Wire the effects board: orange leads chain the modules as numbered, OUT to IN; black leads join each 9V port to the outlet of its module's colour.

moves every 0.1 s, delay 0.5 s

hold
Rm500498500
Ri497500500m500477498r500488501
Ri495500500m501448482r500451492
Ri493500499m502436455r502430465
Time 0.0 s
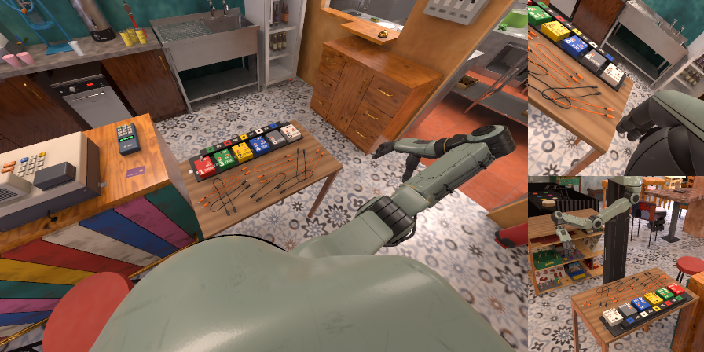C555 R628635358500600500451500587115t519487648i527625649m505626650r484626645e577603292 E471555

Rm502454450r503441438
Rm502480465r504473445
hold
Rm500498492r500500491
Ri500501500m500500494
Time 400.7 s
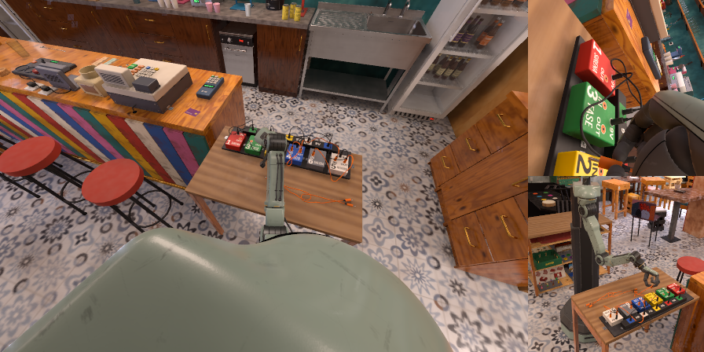C557 R508664410538581544431493572000t522543628i524568630m508554576r486552568e512652288 E538557

hold
hold
R501501500501500500500
hold
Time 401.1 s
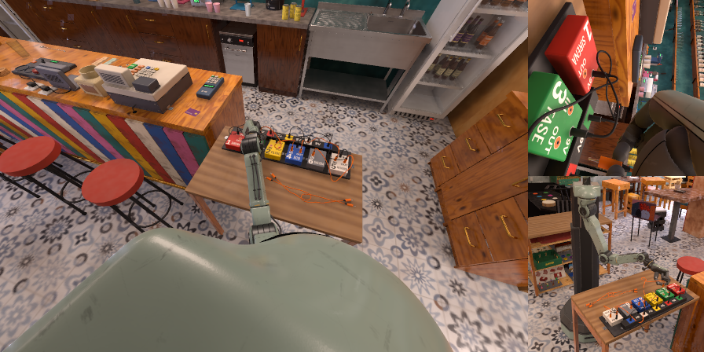C557 R498657425558551563429494570000t522543628i525568630m508554576r486552568e504652288 E538557

hold
hold
hold
hold
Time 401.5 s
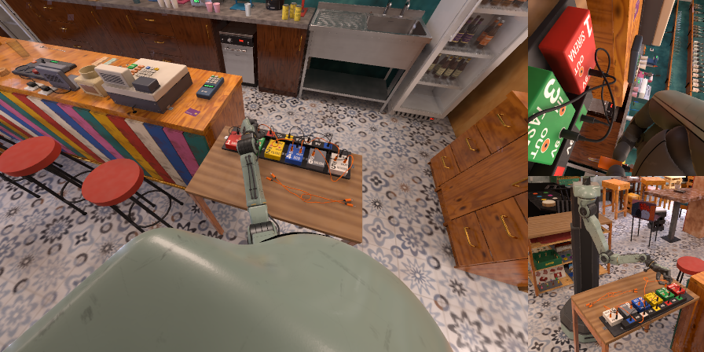C557 R497656428560546566428494570000t522543628i525568630m508554576r486552568e502651289 E538557

R499505499
R499512499501500499500
R499519499502500498500
R499523499502500498500
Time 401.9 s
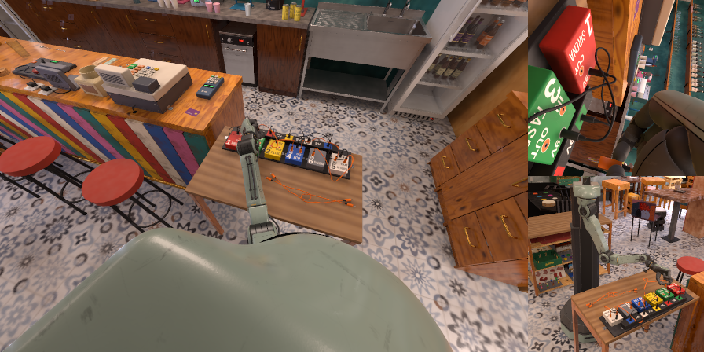C557 R497656428560545566428494570000t522543628i525568630m508554576r486552568e502651289 E538557

R500521499
R500517499501500499500
R500513499
R500510500
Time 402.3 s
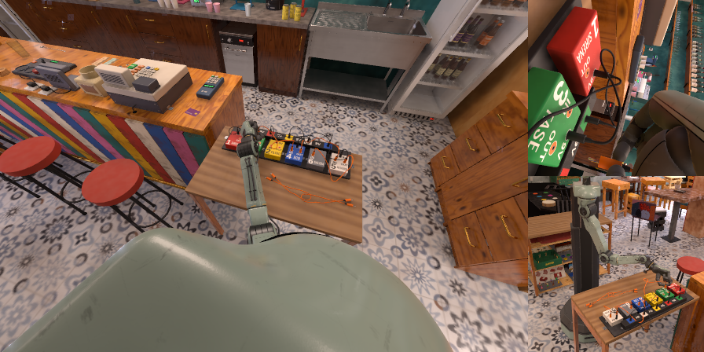C557 R497660427561544566428494570000t522543628i525568630m508554576r486552568e502652288 E538557

R501507500
R501504500
hold
hold
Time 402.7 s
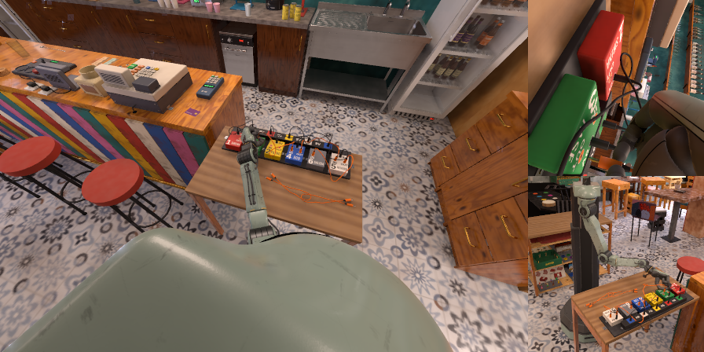C557 R497668427562542567428494570000t522543628i525568630m508554576r486552568e502653286 E538557

Rt502509495i502491495r500499500
Rt503517491i503484491m500500502r500499501
Rt504524485i505478485m500500501
hold
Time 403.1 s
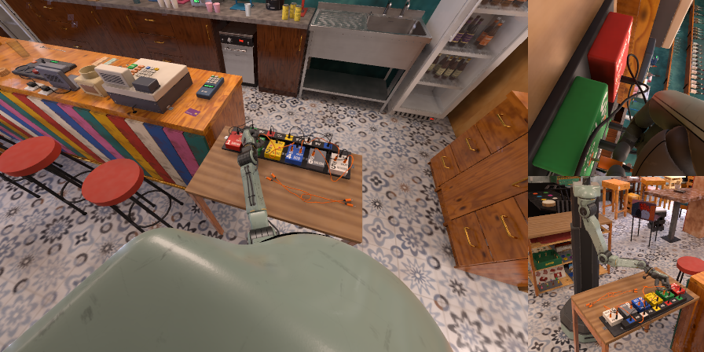C556 R497671427561542567428494570000t522543628i524568630m508554576r486552568e503653285 E538557

R501503499t504525485i504476484m500500499r500500499
R501504500
R500507500m500500499
R500510500
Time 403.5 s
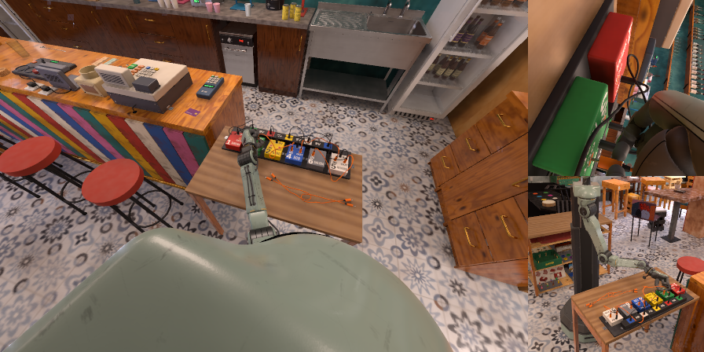C556 R497671427561542567428494569000t523544628i526568631m508554577r486551568e503653285 E538557

R501512499
R501515499
R501516500
R501514499
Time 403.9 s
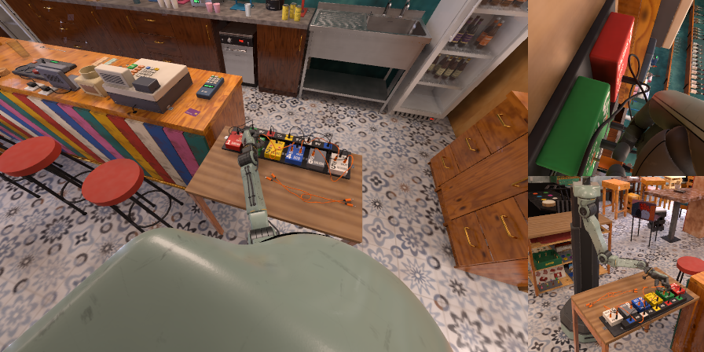C556 R497672427561542567428494569000t522544629i524568631m508554576r487551568e503653285 E538557

R501514499498500500500
hold
hold
R501510499t504519489i504481488
